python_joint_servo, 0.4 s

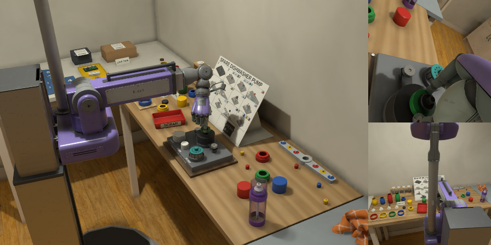R joints -4 90 18 -34 -107 113, 515 -74 960, 0 0 -100, -41 -91 0, 16, tips 15 20 122, 15 70 123, 7 33 70, -8 29 64, -17 31 56. Torso joints 662. Base. Camera 44 -1498 1856, 22 84 -50, 96 -28 -5
arm.servo_j([-0.065, 1.569, 0.018, -0.586, -1.859, 1.971])
arm.gripper.move(0.016)
arm.move_thumb(0.015, 0.020, 0.122)
arm.move_index(0.015, 0.070, 0.123)
arm.move_middle(0.007, 0.033, 0.070)
arm.move_ring(-0.008, 0.029, 0.064)
arm.move_little(-0.017, 0.031, 0.056)
torso.move(0.662)
base.move(0.000, 0.000, 0.000)

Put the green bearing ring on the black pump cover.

arm.servo_j([-0.066, 1.550, 0.018, -0.583, -1.844, 1.982])
arm.gripper.move(0.001)
arm.move_thumb(0.015, 0.031, 0.120)
arm.move_index(0.016, 0.058, 0.121)
arm.move_ring(-0.008, 0.029, 0.063)
